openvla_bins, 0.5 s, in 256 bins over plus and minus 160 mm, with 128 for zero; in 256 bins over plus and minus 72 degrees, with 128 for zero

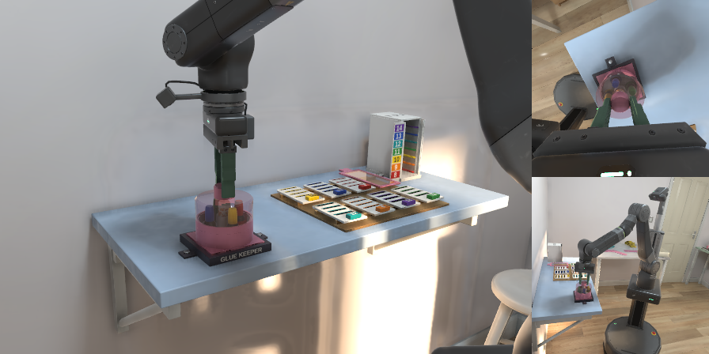R -65 15 786, -1 96 27, -30 -26 92, 33. Camera 333, 1 -96 -27

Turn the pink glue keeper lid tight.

128 128 128 128 130 128 138
